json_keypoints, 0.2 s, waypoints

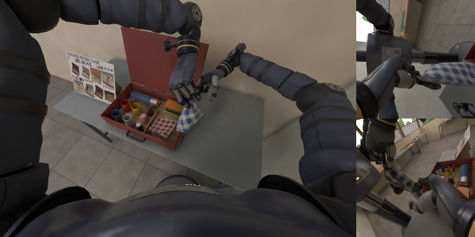R 447 -134 354, -87 21 -46, 23 97 0, 33, tips 15 23 124, 23 71 125, 6 72 125, -10 40 66, -22 39 59. L 362 -56 428, -39 -43 -82, 74 -67 0, 0, tips 12 -41 124, 23 -46 124, 7 -53 126, -10 -43 56, -22 -42 51. Base. Head -3 58. Camera 119 -4 727, 53 -3 -85, -5 -100 0
{"right": {"points": [550.5, -159.1, 408.6, 440.5, -160.4, 353.8, 452.8, -108.3, 354.0], "thumb": [15.4, 23.0, 124.2], "index": [23.5, 71.2, 125.2], "middle": [6.4, 71.8, 125.1], "ring": [-9.7, 40.3, 65.8], "little": [-21.5, 39.2, 59.5]}, "left": {"points": [408.5, -4.7, 525.9, 369.8, -62.8, 427.8, 354.9, -49.4, 427.8], "thumb": [12.0, -40.8, 124.5], "index": [23.4, -45.9, 124.2], "middle": [7.0, -53.1, 126.3], "ring": [-9.7, -42.8, 56.0], "little": [-21.8, -41.7, 51.2]}, "base": [0.0, 0.0, 0.000], "head": [-0.053, 1.013]}

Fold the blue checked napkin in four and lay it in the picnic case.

{"right": {"points": [537.1, -168.8, 409.7, 428.3, -155.1, 356.3, 442.7, -112.7, 356.5], "thumb": [15.4, 26.1, 124.5], "index": [23.4, 65.8, 124.7], "middle": [6.3, 66.9, 125.1], "ring": [-10.2, 40.3, 66.1], "little": [-20.5, 39.2, 59.5]}, "left": {"points": [408.6, -4.6, 525.9, 369.8, -62.6, 427.8, 355.0, -49.2, 427.7], "thumb": [20.1, -77.0, 105.3], "index": [17.8, -31.3, 116.4], "middle": [4.0, -33.4, 114.6], "ring": [-10.2, -42.4, 56.1], "little": [-21.2, -40.8, 51.8]}, "head": [-0.053, 1.011]}
